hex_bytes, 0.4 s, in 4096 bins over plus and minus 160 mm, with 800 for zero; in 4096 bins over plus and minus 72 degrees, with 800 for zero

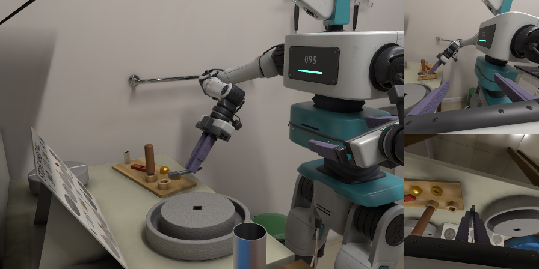R -42 386 1012, -52 79 -33, 54 -1 -84, 12. L 298 212 734, -14 17 97, 93 -30 19, 128. Base. Camera 476, -1 27 96, 100 3 0

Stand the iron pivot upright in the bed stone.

4FB94C67B80380181CFFF800800800800800800000800800800
